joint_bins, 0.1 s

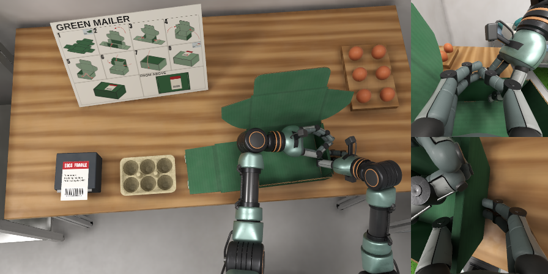R joints 19 -6 105 15 -96 90, 584 -126 37, 44 36 -82, 18 -93 -31, 7, tips 0 -12 144, 12 12 145, -12 12 145. L joints 43 -15 54 63 -84 8, 614 -123 112, 0 -96 -26, -100 1 -3, 0, tips 0 5 144, 12 -3 146, -12 -6 147. Torso joints 620. Base. Camera 296 260 1322, 29 -3 -96, -9 -100 0

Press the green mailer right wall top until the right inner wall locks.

128 128 128 128 128 128 0 128 128 128 128 128 128 128 128 128 128 128 128 128 128 128 0 128 128 128 128 128 128 128 128 128 128 128 128 128
